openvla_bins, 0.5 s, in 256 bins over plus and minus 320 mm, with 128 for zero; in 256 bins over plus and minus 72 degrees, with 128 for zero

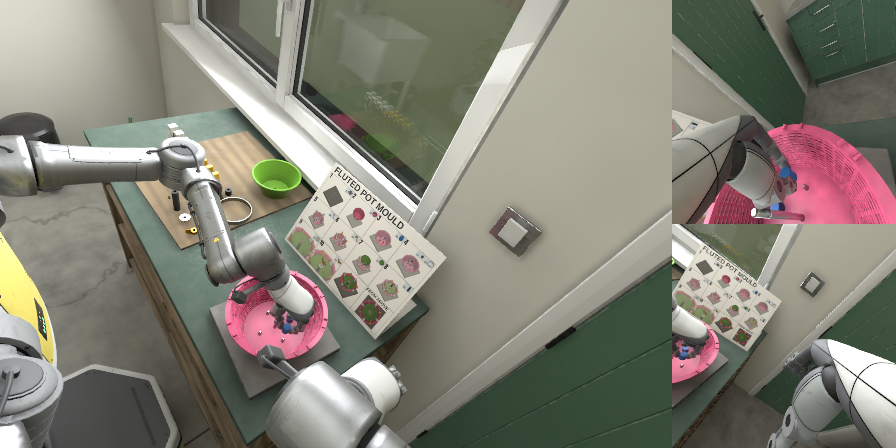R 16 264 513, -22 69 69, 77 -32 56, 104, tips 9 -10 133, 25 112 135, 6 113 135, -11 113 131. L -115 241 826, -29 66 70, -92 -40 0, 2, tips 17 -38 134, 18 -64 136, 7 -48 68, -11 -46 61. Base. Camera 867, 22 -68 -70

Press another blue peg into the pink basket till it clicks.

128 128 128 128 128 128 255 128 128 128 128 128 128 128 128 128 128 128 128 125 137 137 128 128 128 0 128 128 128 128 128 128 128 128 128 128 128 128 128 128 128
